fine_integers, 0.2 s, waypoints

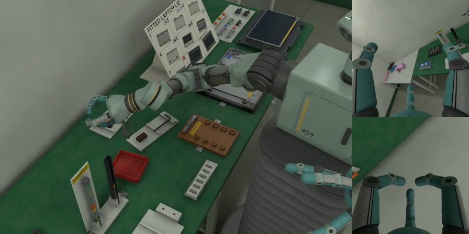R 376 -650 951, 60 -68 -42, 35 -25 90, 23, tips 0 -20 133, 17 10 132, -17 10 132. L 430 54 1255, 61 -79 -11, -78 -56 -28, 142, tips 0 82 147, 71 -41 147, -71 -41 147. Base. Camera 894 127 1881, -54 -44 -72, -63 78 0
37599,-65039,95073,18613,8064,3924,2314,0,-1976,13289,1674,984,13245,-1696,967,13232,43006,5360,125456,17130,-11655,17686,14210,0,8202,14656,7110,-4105,14652,-7110,-4104,14652,0,0,0

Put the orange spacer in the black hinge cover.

34739,-68398,91228,21623,6812,4339,2345,0,-1974,13255,1611,929,13236,-1724,973,13247,43029,5348,125467,17130,-11647,17696,14210,0,8202,14656,7110,-4105,14652,-7110,-4105,14652,4,-20,-1
